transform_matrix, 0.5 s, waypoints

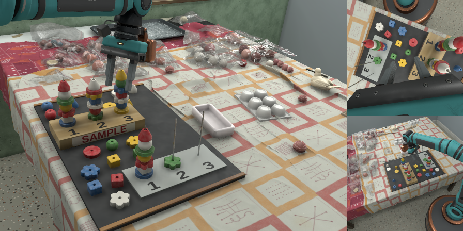R 504 356 210, -22 -26 -94, -74 67 -1, 49. Camera 337 -487 636, 31 80 -52, 94 -33 7
matrix: -0.635 -0.740 -0.223 0.504 -0.694 0.672 -0.258 0.356 0.341 -0.009 -0.940 0.210; gripper: 0.049

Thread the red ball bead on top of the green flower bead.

matrix: -0.884 -0.339 -0.323 0.369 -0.318 0.941 -0.117 0.500 0.344 -0.001 -0.939 0.208; gripper: 0.046
